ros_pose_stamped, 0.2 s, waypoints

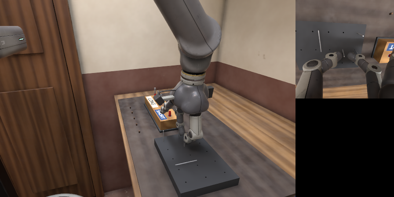R 621 -182 84, 0 13 -99, 3 99 13, 13, tips 0 -19 176, 30 121 160, 0 18 178, -30 124 157. Camera 399 -584 397, 24 89 -40, 96 -27 -3
pose: {position: {x: 0.6207, y: -0.1823, z: 0.0842}, orientation: {x: 0.013, y: 0.998, z: 0.063, w: 0.001}}
gripper: {position: 0.0135}
thumb: {thumb_x: 0.0000, thumb_y: -0.0192, thumb_z: 0.1757}
index: {index_x: 0.0303, index_y: 0.1210, index_z: 0.1603}
middle: {middle_x: 0.0000, middle_y: 0.0175, middle_z: 0.1784}
ring: {ring_x: -0.0303, ring_y: 0.1245, ring_z: 0.1568}

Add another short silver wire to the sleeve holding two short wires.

pose: {position: {x: 0.6208, y: -0.1823, z: 0.0837}, orientation: {x: 0.011, y: 0.998, z: 0.062, w: 0.004}}
gripper: {position: 0.0048}
thumb: {thumb_x: 0.0000, thumb_y: -0.0147, thumb_z: 0.1757}
index: {index_x: 0.0303, index_y: 0.1239, index_z: 0.1577}
middle: {middle_x: 0.0000, middle_y: 0.0120, middle_z: 0.1784}
ring: {ring_x: -0.0303, ring_y: 0.1239, ring_z: 0.1575}
